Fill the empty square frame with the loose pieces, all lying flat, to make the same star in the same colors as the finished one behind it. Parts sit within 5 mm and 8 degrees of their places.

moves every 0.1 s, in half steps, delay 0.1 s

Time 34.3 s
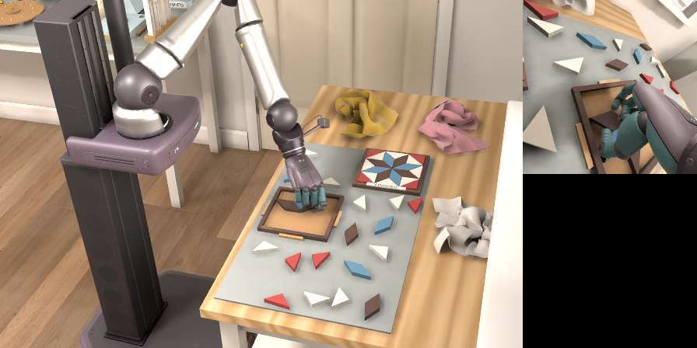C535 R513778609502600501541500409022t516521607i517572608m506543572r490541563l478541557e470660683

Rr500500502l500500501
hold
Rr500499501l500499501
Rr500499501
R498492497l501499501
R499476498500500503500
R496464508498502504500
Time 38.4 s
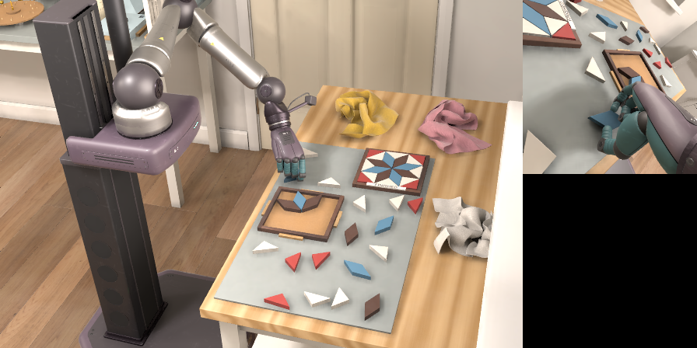C535 R503779642500600500533500405015t517526606i517567607m506543568r490540561l479540555e430688718

Ri501496499m500501498l500500499
R499496498
R499490498
R499480498
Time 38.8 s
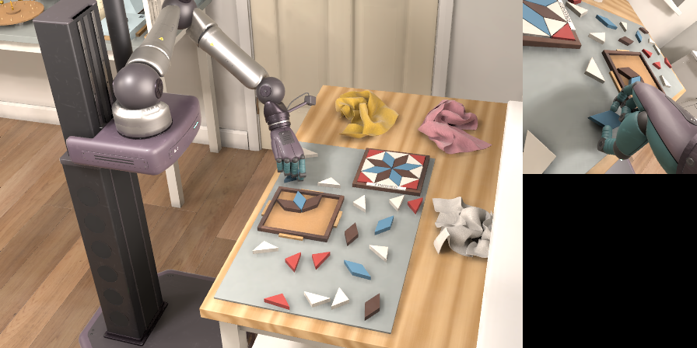C535 R503779642500600500533500405015t517526606i518567608m506544566r490541560l479540554e430688718

R499472498
R502468489500504500500
R506466474500514500500
R513468449500524500500
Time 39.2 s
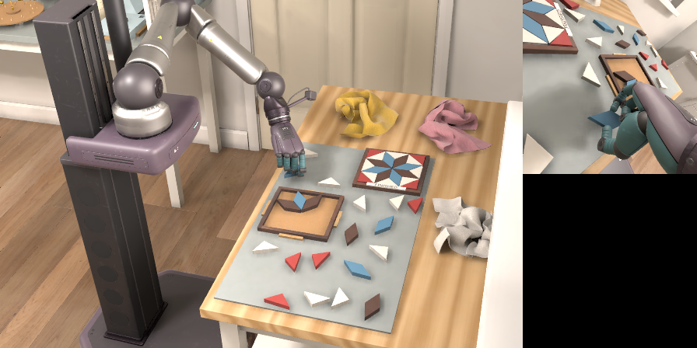C535 R504774641500600500530500405015t517526606i518567608m506544566r490541560l479540554e430686717

R523470428500534500500
R527476410500540500500e588520475
R528482402500544500500e601524463
R531488398500544500500e603530459
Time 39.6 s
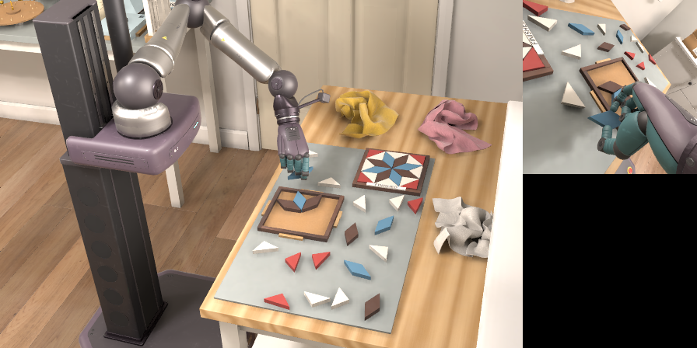C535 R508770627500600500509500400015t517526606i518567608m506544566r490541560l479540554e444688713

R529496399500544500500e607530447
R529504399500544500500e605536441
R529514399502544499500e604540432
R526518408500540500500
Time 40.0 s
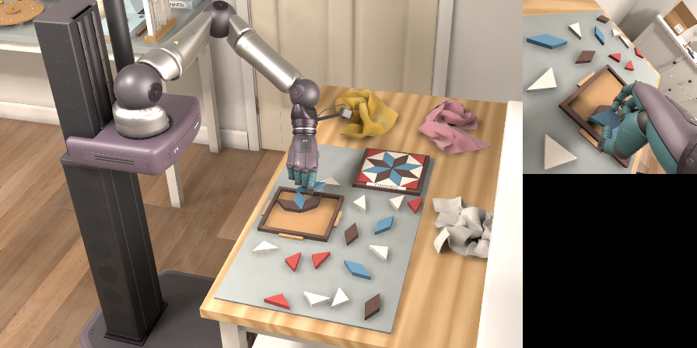C535 R514770610500600500483500402015t517526606i518567608m506544566r490541560l479540554e462693704

R520522427499532498500
R511520453499522498500
hold
hold
